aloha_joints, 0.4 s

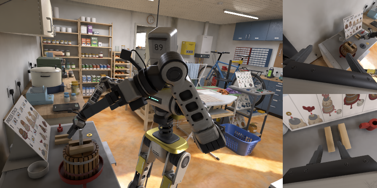R joints 83 78 -108 117 -141 53 76, 458 -380 19, 56 -15 -81, -27 -96 0, 47. L joints 90 42 -34 71 -87 94 -34, 561 251 431, 49 -64 -59, -85 -49 -18, 110. Torso joints 462. Base. Camera 766 631 601, -64 -72 -28, -76 65 7
[1.574, 0.741, -0.585, 1.238, -1.525, 1.646, -0.597, 1.00, 1.444, 1.363, -1.891, 2.038, -2.463, 0.928, 1.327, 0.43, 0.462, 0.000, 0.000, 0.000]

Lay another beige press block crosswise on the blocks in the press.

[1.574, 0.741, -0.585, 1.239, -1.524, 1.646, -0.597, 1.00, 1.383, 1.310, -1.902, 1.955, -2.507, 0.864, 1.369, 0.35, 0.462, 0.000, 0.000, 0.000]
